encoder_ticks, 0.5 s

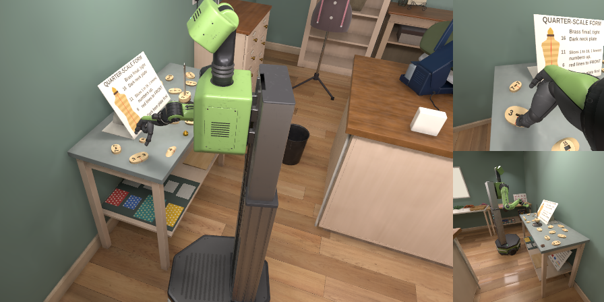R joints -24 35 137 -71 86, 396 -272 894, 39 28 -87, 65 -76 4, 53, tips 14 0 124, 15 93 125, 6 43 74, -10 41 66. Torso joints 721. Base. Camera 35 889 1811, -1 -77 -64, -100 -4 6
1775,2449,3612,1240,3028,53,14,0,124,15,93,125,6,43,74,-10,41,66,721,0,0,2048

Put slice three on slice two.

1775,2451,3613,1238,3030,53,14,1,124,15,92,125,6,44,73,-10,41,65,674,0,0,2048
